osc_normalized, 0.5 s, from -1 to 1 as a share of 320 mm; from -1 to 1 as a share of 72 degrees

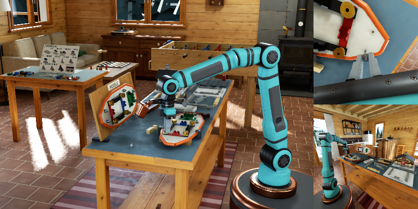R 708 167 86, 0 0 -100, -17 99 0, 15. Base. Camera 965 1904 735, -11 -95 -28, -99 12 0

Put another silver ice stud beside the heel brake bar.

[0.001, 0.000, -0.067, 0.000, 0.000, 0.000, 1.00, 0.000, 0.000, 0.000]
